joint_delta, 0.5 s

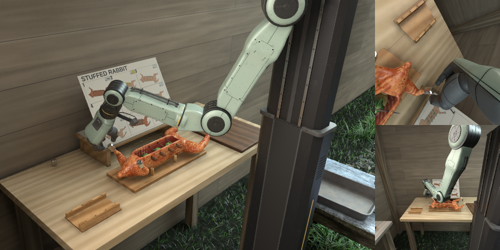R joints 48 18 89 -13 -82 -55, 395 -476 143, -52 -43 -74, 85 -18 -49, 18, tips 20 31 149, 20 82 150, 8 52 89, -14 48 80. Torso joints 831. Base. Camera 1033 629 839, -62 -65 -44, -74 67 4

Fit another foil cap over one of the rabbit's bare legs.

R563504581484393604501t500500500i500501500m500500500r500500500 B500500500
